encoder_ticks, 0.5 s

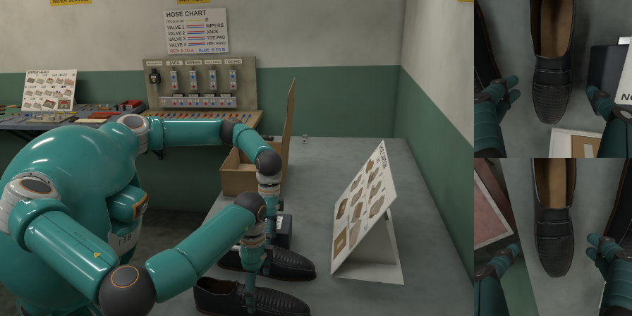R joints 85 47 -57 96 81 -91 -24, 508 -92 93, 0 12 -99, 4 99 12, 100, tips 0 -59 146, 12 58 147, -12 58 147. L joints 89 52 -66 96 88 -83 -33, 506 109 86, -2 -13 -99, 8 99 -13, 100, tips 0 59 146, 12 -58 146, -12 -58 147. Torso joints 437. Base. Camera 667 -841 735, -23 90 -37, 97 22 -6
3011,2582,1401,3138,2972,1016,1776,100,0,-59,146,12,58,147,-12,58,147,3064,2644,1295,3143,3048,1102,1676,100,0,59,146,12,-58,146,-12,-58,147,437,0,0,2048

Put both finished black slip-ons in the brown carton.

2963,2548,1368,3104,2916,1071,1761,96,0,-54,146,12,55,147,-12,55,147,3023,2607,1253,3112,2999,1163,1671,94,0,54,146,12,-53,146,-12,-54,147,437,0,0,2048
